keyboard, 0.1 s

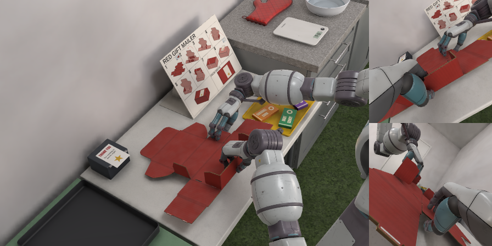R 39 1298 1263, -39 76 -52, -46 -65 -61, 36, tips 21 29 154, 30 86 154, 6 86 155. L 90 1242 1037, 0 100 0, 80 0 -59, 0, tips 23 -52 150, 30 -69 153, 7 -70 153. Base. Camera 1338, -6 69 72, 100 8 0

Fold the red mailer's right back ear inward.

R> a3 r2 s1 x1 L> f16
